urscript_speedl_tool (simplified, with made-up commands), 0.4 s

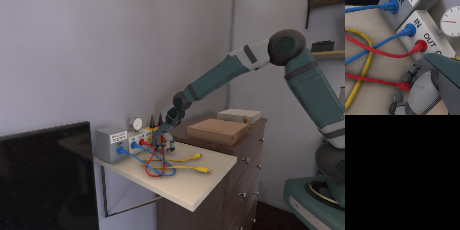R -34 297 698, 17 98 -2, -90 17 40, 14, tips 17 26 107, 17 68 107, 6 43 74. Base. Camera 298, 0 19 98, 100 0 0

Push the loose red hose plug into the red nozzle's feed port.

speedl(in_tool([-0.032, -0.015, 0.010, -0.46, -0.71, -0.66]), a=5)
rq_move(217)
set_thumb([0.000, 0.000, 0.000])
set_index([0.000, 0.000, 0.000])
set_middle([0.000, 0.000, 0.000])
set_base([0.000, 0.000, 0.000])
